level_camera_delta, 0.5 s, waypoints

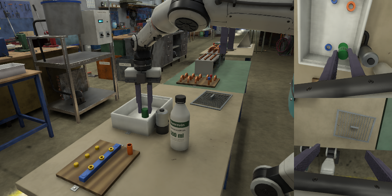R 346 135 889, 0 100 0, 54 0 84, 128. L -23 331 710, 0 100 0, 99 0 -17, 27. Base. Camera 409, -2 37 93, 100 5 0

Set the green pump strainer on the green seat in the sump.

R501500499 L500514500500482500473 B500500500
